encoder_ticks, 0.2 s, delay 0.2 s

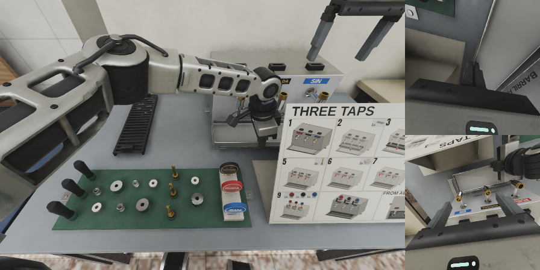R joints 125 31 -115 65 119 -97 21, 528 -233 1068, 0 0 -100, -15 99 0, 101. L joints 92 -6 -107 64 103 -62 -14, 473 -129 816, 4 -24 -97, 99 16 0, 3. Torso joints 332. Base. Head 8 47. Camera 119 11 1204, 67 10 -73, 14 -99 0
3466,2399,743,2791,3398,939,2289,101,3092,1985,831,2781,3217,1347,1891,3,332,0,0,2048,2140,2583

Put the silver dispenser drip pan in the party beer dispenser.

3467,2400,743,2793,3398,939,2290,101,3035,1893,850,2562,3228,1321,1768,0,332,0,0,2048,2140,2583
